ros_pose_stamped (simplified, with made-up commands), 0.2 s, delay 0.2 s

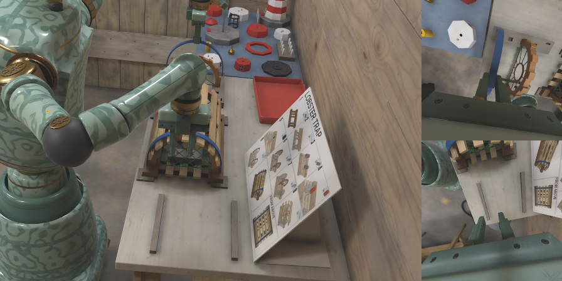R 476 -297 231, 0 0 -100, 100 0 0, 29. L 478 447 162, 0 0 -100, 0 -100 0, 15. Base. Camera 506 -1212 956, 3 80 -60, 100 3 9
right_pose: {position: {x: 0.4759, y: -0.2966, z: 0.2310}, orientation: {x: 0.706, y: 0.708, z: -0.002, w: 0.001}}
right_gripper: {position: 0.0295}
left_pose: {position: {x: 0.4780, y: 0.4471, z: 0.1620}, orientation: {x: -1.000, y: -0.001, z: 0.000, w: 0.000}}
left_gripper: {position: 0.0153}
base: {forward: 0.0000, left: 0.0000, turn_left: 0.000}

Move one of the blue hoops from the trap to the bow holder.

right_pose: {position: {x: 0.4762, y: -0.2967, z: 0.2308}, orientation: {x: 0.706, y: 0.708, z: -0.002, w: 0.001}}
right_gripper: {position: 0.0300}
left_pose: {position: {x: 0.4783, y: 0.4476, z: 0.1610}, orientation: {x: -1.000, y: -0.001, z: 0.002, w: 0.002}}
left_gripper: {position: 0.0442}
